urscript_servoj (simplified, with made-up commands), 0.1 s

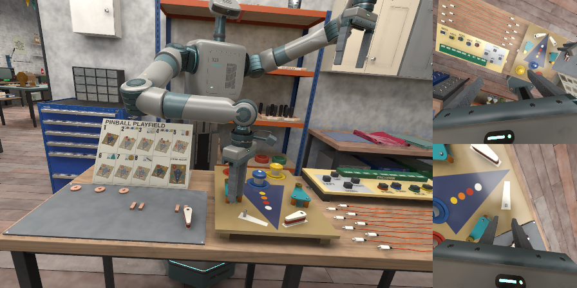R joints 64 36 -73 88 -111 90 21, 653 -235 103, 0 0 -100, 46 -89 0, 38. L joints 120 35 -97 83 -67 103 -130, 631 230 533, 0 0 -100, 0 -100 0, 128. Torso joints 833. Base. Camera 1130 -598 452, -82 48 -30, 48 87 7
right: servoj([1.1185, 0.6333, -1.2682, 1.5420, -1.9383, 1.5761, 0.3752])
right: rq_move(179)
left: servoj([2.0993, 0.6103, -1.6938, 1.4549, -1.1612, 1.7987, -2.2762])
left: rq_move(0)
set_torso([0.833])
set_base([0.000, 0.000, 0.0000])

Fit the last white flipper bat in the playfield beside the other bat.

right: servoj([1.0748, 0.7319, -1.2332, 1.6402, -1.9391, 1.5823, 0.5938])
set_base([0.000, 0.000, -0.0001])
